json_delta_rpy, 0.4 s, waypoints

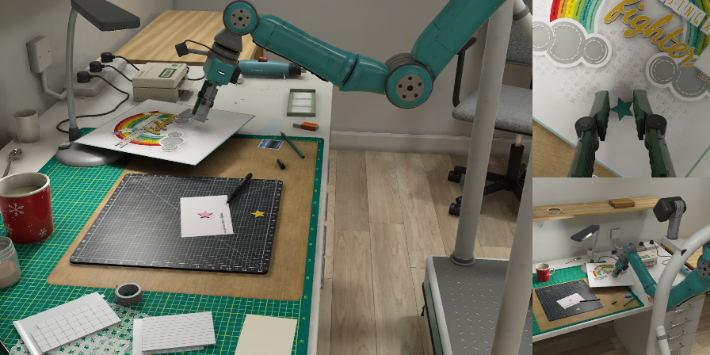R 1015 94 822, 39 15 -91, 35 -94 0, 25. Camera 712 1449 1344, 10 -89 -45, -99 -11 0

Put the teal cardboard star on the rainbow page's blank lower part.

{"arm": {"position": {"x": -0.6, "y": 0.4, "z": -19.1}, "rotation": {"roll": 0.4, "pitch": -0.3, "yaw": 0.0}, "grip": 0.36}}
